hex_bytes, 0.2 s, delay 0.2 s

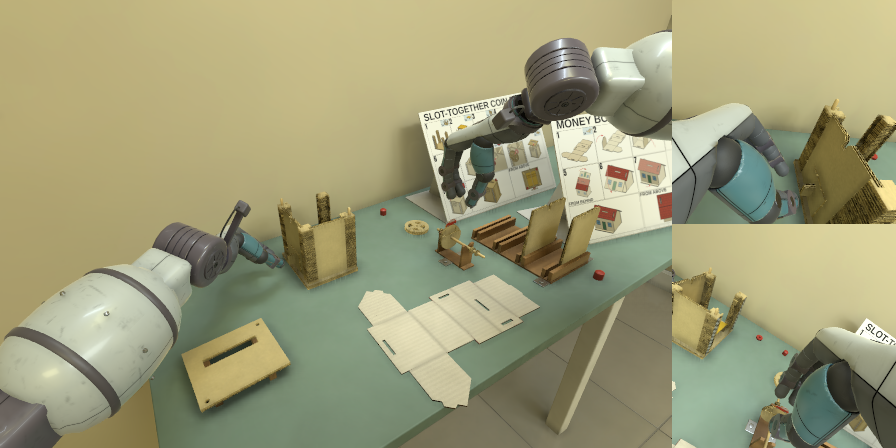R 226 324 646, -3 100 3, -47 -4 88, 22, tips 22 37 153, 30 79 155, 6 79 155. L -165 456 651, 59 70 40, 60 -5 -80, 10, tips 21 -37 153, 23 -80 155, 9 -54 93. Base. Camera 517, -3 51 86, 100 6 0

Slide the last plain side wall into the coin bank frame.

6066EE80D8197FC7F0D06800800800800800800800800800800800800800800800EAC800800800800800800800800800800800800
